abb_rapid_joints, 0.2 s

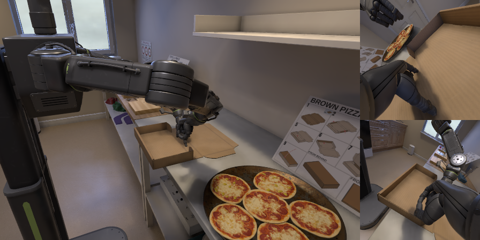R joints 89 48 -115 92 133 -55 -63, 447 -160 972, -27 0 -96, 0 100 0, 0, tips 15 34 89, 16 44 91, 6 37 55, -8 34 50, -18 33 45. L joints 70 20 -101 67 112 -41 -59, 524 0 870, 0 0 -100, 0 100 0, 61, tips 13 11 103, 13 -90 103, 5 -37 62, -8 -34 55, -18 -33 50. Torso joints 818. Base. Camera 133 -840 1380, 38 83 -40, 91 -41 0
T_ROB_R: MoveAbsJ [89.4,47.6,-114.7,91.7,133.5,-55.3,-63.2], vmax, fine, tool0;
T_ROB_R: g_MoveTo 0.0;
T_ROB_R: Set_thumb [14.6,34.2,89.5];
T_ROB_R: Set_index [16.5,44.3,90.8];
T_ROB_R: Set_middle [5.6,36.7,55.3];
T_ROB_R: Set_ring [-8.4,33.6,50.1];
T_ROB_R: Set_little [-17.9,33.4,45.2];
T_ROB_L: MoveAbsJ [69.6,19.9,-100.9,67.4,112.0,-41.1,-59.2], vmax, fine, tool0;
T_ROB_L: g_MoveTo 61.5;
T_ROB_L: Set_thumb [12.9,10.6,103.1];
T_ROB_L: Set_index [13.1,-90.2,103.3];
T_ROB_L: Set_middle [5.0,-36.7,62.4];
T_ROB_L: Set_ring [-8.1,-33.6,55.3];
T_ROB_L: Set_little [-18.1,-32.8,50.1];
Set_torso [818.4];
Set_base [0.0,0.0,0.0];

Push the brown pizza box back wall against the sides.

T_ROB_R: MoveAbsJ [90.9,53.4,-119.4,104.6,122.8,-41.2,-60.9], vmax, fine, tool0;
T_ROB_R: Set_thumb [14.9,34.7,89.3];
T_ROB_R: Set_index [16.5,43.0,91.1];
T_ROB_R: Set_middle [5.6,36.7,56.7];
T_ROB_R: Set_ring [-8.5,33.6,50.0];
T_ROB_R: Set_little [-17.7,34.2,45.0];
T_ROB_L: MoveAbsJ [68.7,19.7,-101.3,66.3,113.4,-40.3,-60.8], vmax, fine, tool0;
T_ROB_L: g_MoveTo 46.2;
T_ROB_L: Set_thumb [19.7,3.8,105.0];
T_ROB_L: Set_index [12.9,-90.6,102.5];
T_ROB_L: Set_middle [5.0,-36.8,63.0];
T_ROB_L: Set_ring [-9.0,-33.6,55.4];
T_ROB_L: Set_little [-17.9,-32.8,49.4];
Set_torso [820.4];
Set_base [0.0,-0.1,0.0];
